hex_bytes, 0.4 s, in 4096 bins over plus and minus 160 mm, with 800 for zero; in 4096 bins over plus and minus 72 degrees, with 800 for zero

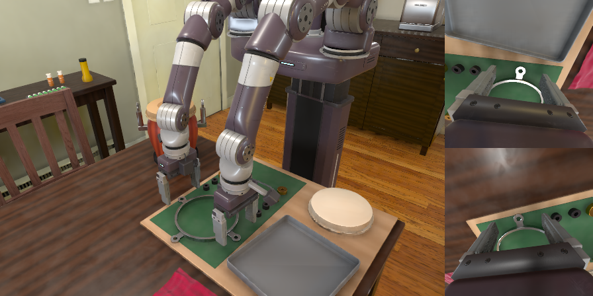R -130 550 699, 0 100 -1, 72 1 70, 92. L 18 551 556, 0 100 0, -72 0 -70, 92. Base. Camera 597, -1 51 86, 100 3 0

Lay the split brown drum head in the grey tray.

8DB83C3588057FF7F10636F07723858087F97F1061800800800
